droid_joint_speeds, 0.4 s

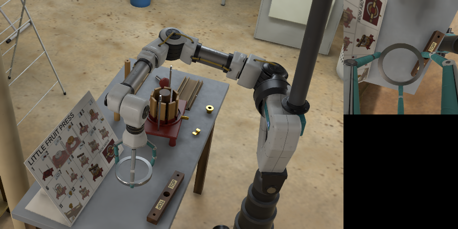R joints 103 18 -100 88 -80 83 97, 508 53 146, 1 1 -100, -88 48 0, 128, tips 0 -70 199, 61 36 199, -60 35 200. Torso joints 338. Base. Camera 417 1144 1378, -2 -75 -66, -100 -4 7

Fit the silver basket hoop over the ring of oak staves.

[0.23, 0.57, 0.12, 0.39, 0.14, 0.25, -0.13, 0.35, 0.000, 0.000, 0.000, 0.000, 0.000, 0.000, 0.000, 0.000, 0.000, 0.000, 0.000, 0.000, 0.000]
